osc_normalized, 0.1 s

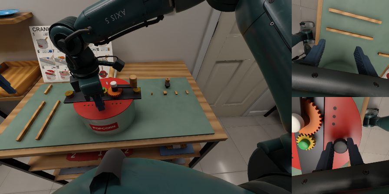R 398 70 1002, 0 0 -100, -98 -21 0, 28. L 455 352 1035, 0 -1 -100, 99 -15 0, 60. Base. Head -13 46. Camera 107 -18 1301, 68 -16 -72, -23 -97 0

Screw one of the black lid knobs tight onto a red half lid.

[0.000, 0.000, 0.000, 0.000, 0.000, 0.000, 1.00, 0.000, 0.000, 0.000, 0.000, 0.000, 0.000, -0.10, 0.000, 0.000, 0.000, 0.000, 0.000]
